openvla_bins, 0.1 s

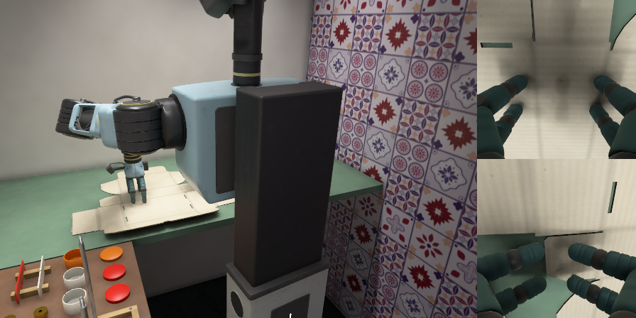R -164 97 1335, -16 94 31, -90 -1 -43, 20, tips 19 -18 109, 19 18 109, -19 18 109, -19 -18 109. L -371 130 1249, -1 93 36, -40 -33 85, 68, tips 19 47 131, 19 -38 130, -19 -47 131, -19 47 131. Base. Camera 607, 1 -93 -37

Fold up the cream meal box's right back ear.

128 128 128 128 128 128 45 128 128 128 128 128 128 128 128 128 128 128 128 128 128 128 128 128 128 161 128 128 128 128 128 128 128 128 128 128 128 128 128 128 128
